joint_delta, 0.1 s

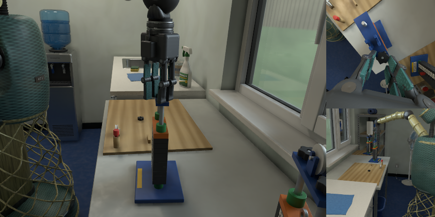R joints 138 15 4 65 -14 -72 112, 906 -394 313, 1 0 -100, 90 -43 1, 34. Torso joints 619. Base. Camera 1065 -972 494, -23 91 -35, 97 26 4

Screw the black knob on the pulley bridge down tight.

R487525546481453481290509 B500500500
